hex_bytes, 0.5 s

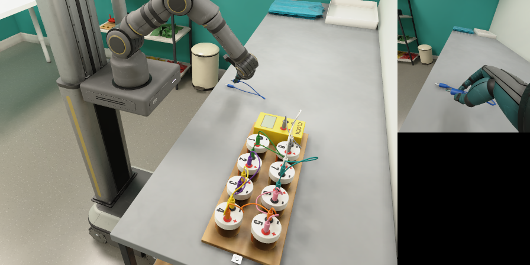R 153 645 1129, -39 83 39, 71 0 70, 1, tips 13 30 104, 13 50 106, 6 38 53. Base. Camera 730, -1 63 78, 100 1 0

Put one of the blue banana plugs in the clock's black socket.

5D072A37F6C733CC50FFF8018327EB8087D37EB800800800800800800
